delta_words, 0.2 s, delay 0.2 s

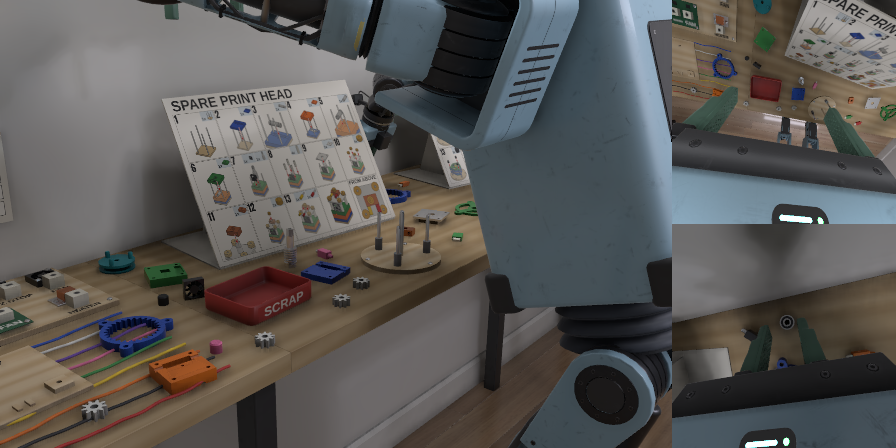R 49 378 1612, -30 92 26, 66 1 75, 33. L -191 20 1100, 0 100 0, 66 0 75, 110. Base. Camera 429, 0 30 95, 100 0 0

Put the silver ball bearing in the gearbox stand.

R left 8 down 30 away 11 L right 0 B500500500
